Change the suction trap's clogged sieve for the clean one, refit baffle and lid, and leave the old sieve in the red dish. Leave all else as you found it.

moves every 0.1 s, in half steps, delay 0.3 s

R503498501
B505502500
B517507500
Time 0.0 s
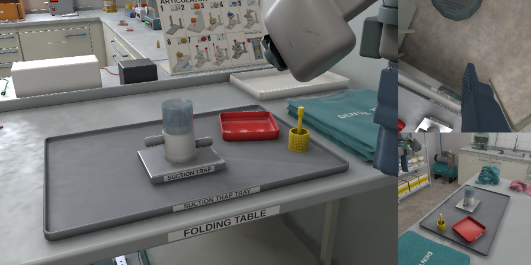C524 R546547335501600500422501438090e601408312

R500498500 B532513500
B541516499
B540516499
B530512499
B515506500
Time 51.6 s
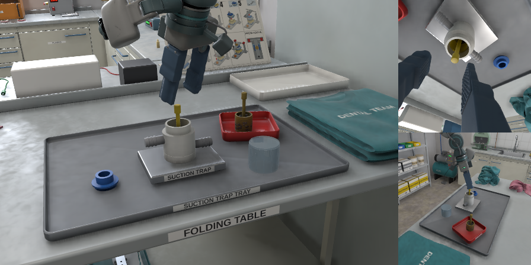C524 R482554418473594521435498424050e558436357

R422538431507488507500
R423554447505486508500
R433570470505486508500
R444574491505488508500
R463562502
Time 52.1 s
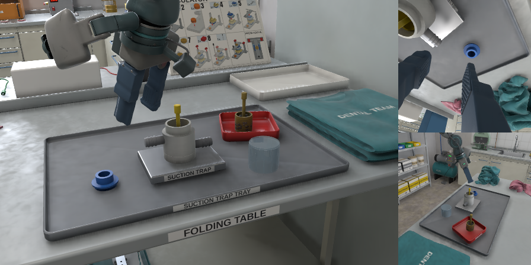C524 R463559400467592523444500417050e550438348

R480542506502496503500
R493518504
hold
hold
hold
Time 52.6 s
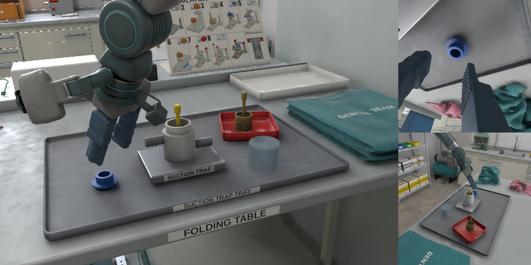C524 R452575398462590523450500413050e540452350

R496514505
R488530510
R483546514
R482546516
R490536514
R496520512
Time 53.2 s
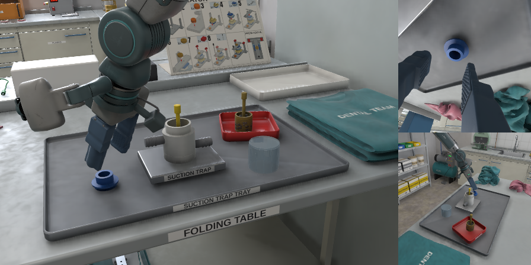C524 R450578399461589523450500413050e538456351

R502506506
hold
hold
R503496501500500500460
R503496501500500500460
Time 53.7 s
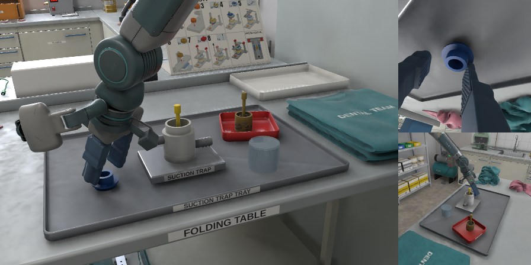C524 R447587402461589523450500413050e535464354

R503496501501500502460
R503498498
R503498498500500500468
hold
hold
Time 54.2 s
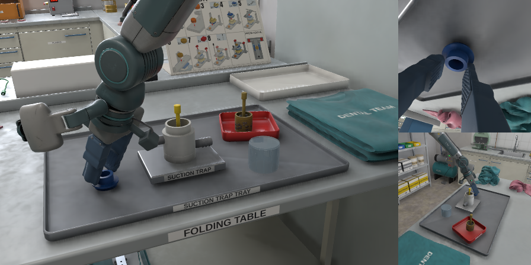C524 R447587403461589523450500413031e535464354

hold
R502478499
R504454500498502501500
R507418503498504501500
R514398507500508500500
R528388513500510500500
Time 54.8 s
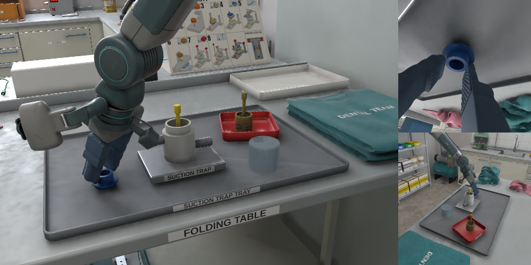C524 R447585402461589523450500413030e535464353

R540392522500512500500
R560404533500512500500
R576420544499512498500
R590444551499512498500
R597466554500512500500
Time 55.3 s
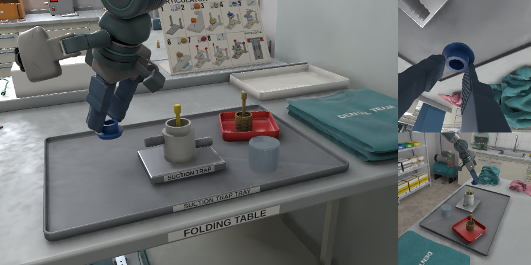C524 R453559406462589526443500418030e544447351

R596490552502510499500
R585506547502508499500
R557530530
R528546513500504500500
R508550502
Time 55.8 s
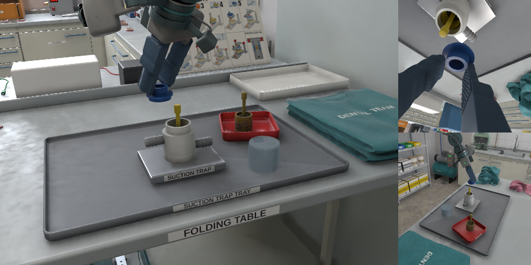C524 R476550419465589529436500423030e558434353

R502538499
R502520499
hold
hold
hold
